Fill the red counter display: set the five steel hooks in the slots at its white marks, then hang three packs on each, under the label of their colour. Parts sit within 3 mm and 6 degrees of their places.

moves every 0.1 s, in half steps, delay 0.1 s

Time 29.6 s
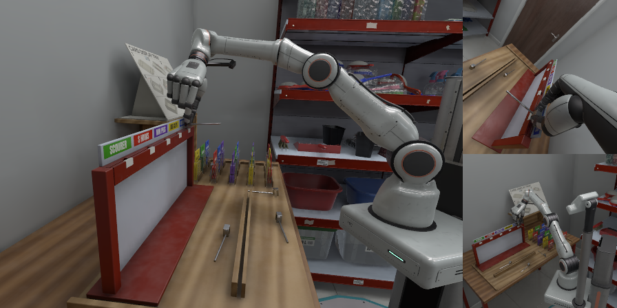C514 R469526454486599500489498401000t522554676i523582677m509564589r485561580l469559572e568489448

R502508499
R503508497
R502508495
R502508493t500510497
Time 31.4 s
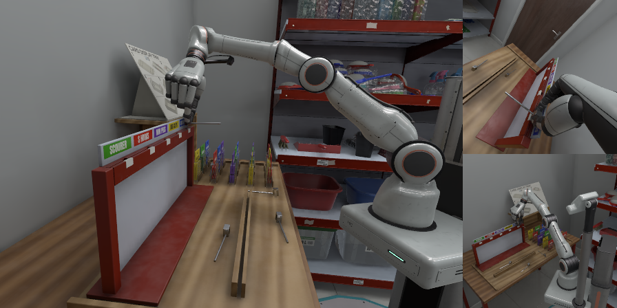C514 R469526453488599501489500401000t522553676i523582677m509564589r485561580l469559572e566491448

hold
hold
R504494499500502500500
R506488498500504500500
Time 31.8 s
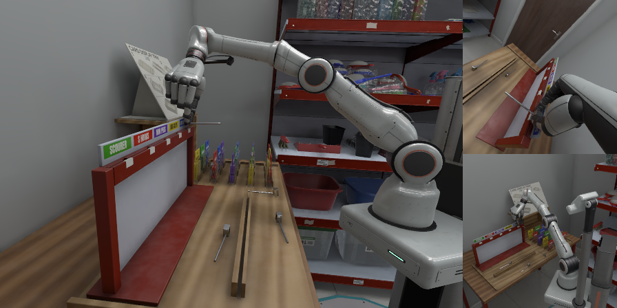C514 R469525454488599501489500401000t522553676i523582677m509564589r485561580l469559572e566491448

R513486500501512502500
R523490498499522504500
R532500495499526504500
R536512494499526504500
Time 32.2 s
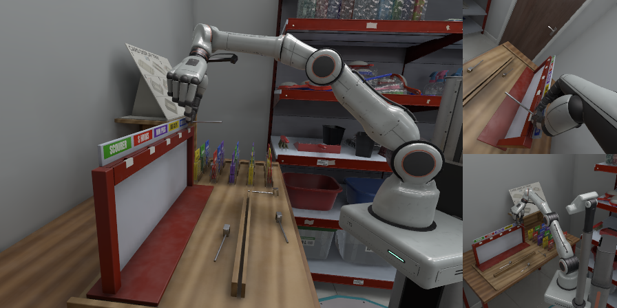C514 R473524453487599503474499403000t522553676i523582677m509564589r485561580l469559572e577478445

R537520495500526506500
R541528496498530507500
R545538495498534507500
R547548496500538506500
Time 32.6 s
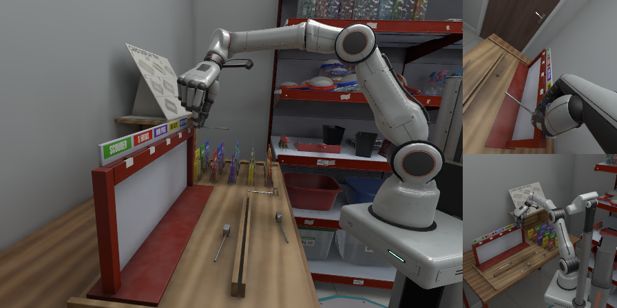C514 R479530453485599504456497410000t522553676i523582677m509564589r485561580l469559572e595466438

R547554494500540506500
R547562494501542508500
R543564495503542508500
R541566496505538507500
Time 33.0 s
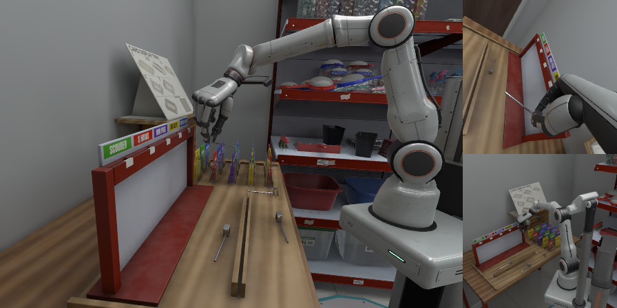C514 R489543452482598509431494428000t522553676i523582677m510564589r485561580l469559572e611459430

R535568496504530505500
R531572497501522504500
R525572499501512502500
R521574499
